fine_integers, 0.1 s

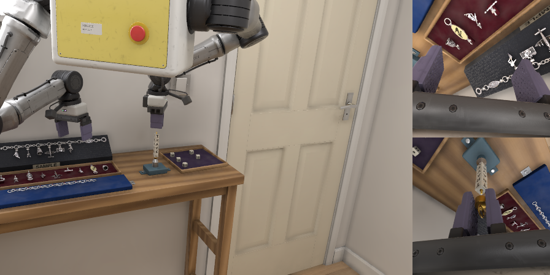R 299 9 176, 0 0 -100, -99 -16 0, 15. L 202 258 133, 2 -11 -99, 28 96 -10, 94. Base. Camera -922 -379 567, 93 16 -32, 20 -98 8
29897,920,17589,23881,-20395,24,1467,20181,25767,13288,4314,30683,-1707,9400,0,0,0

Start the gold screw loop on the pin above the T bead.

29856,941,17102,23874,-20402,22,878,20179,25771,13291,4314,30684,-1706,9400,-4,19,-3
